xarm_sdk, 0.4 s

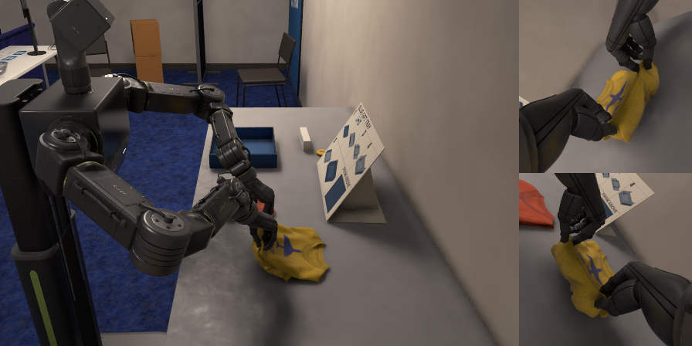R 494 -97 93, 0 -1 -100, 91 41 0, 1, tips 14 31 105, 18 45 106, 8 45 106, -11 38 102, -23 40 92. L 497 25 93, 0 0 -100, -90 44 0, 0, tips 15 -32 105, 19 -45 106, 7 -44 106, -10 -38 102, -23 -40 92. Base. Camera 441 -1067 808, 4 89 -46, 100 -4 1
right.set_servo_cartesian([494.0, -97.2, 93.2, -179.8, 0.5, 114.2])
right.set_gripper_position(10)
right.move_thumb(14.0, 31.0, 104.9)
right.move_index(17.8, 44.5, 106.1)
right.move_middle(7.6, 44.6, 105.8)
right.move_ring(-10.7, 37.9, 102.1)
right.move_little(-22.9, 39.9, 91.8)
left.set_servo_cartesian([496.5, 25.2, 92.7, 179.9, -0.1, -115.8])
left.set_gripper_position(0)
left.move_thumb(14.6, -31.6, 105.5)
left.move_index(18.6, -44.6, 106.3)
left.move_middle(7.3, -43.8, 105.6)
left.move_ring(-10.4, -38.4, 101.8)
left.move_little(-22.6, -40.1, 92.0)
base.move(0.0, 0.0, 0.0)

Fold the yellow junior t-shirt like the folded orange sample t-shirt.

right.set_servo_cartesian([464.4, -97.1, 65.8, -179.7, 0.5, 114.3])
right.set_gripper_position(0)
right.move_thumb(18.8, 70.5, 80.2)
right.move_index(15.5, 21.6, 93.9)
right.move_middle(4.0, 32.6, 99.0)
right.move_ring(-10.7, 38.2, 102.3)
right.move_little(-22.9, 40.2, 91.7)
left.set_servo_cartesian([467.2, 26.4, 66.0, 179.7, -0.1, -115.9])
left.move_thumb(19.1, -72.4, 80.1)
left.move_index(14.9, -19.9, 93.2)
left.move_middle(3.8, -32.7, 99.3)
left.move_ring(-10.2, -38.7, 102.5)
left.move_little(-22.7, -40.1, 92.0)
base.move(-0.1, 0.0, 0.0)
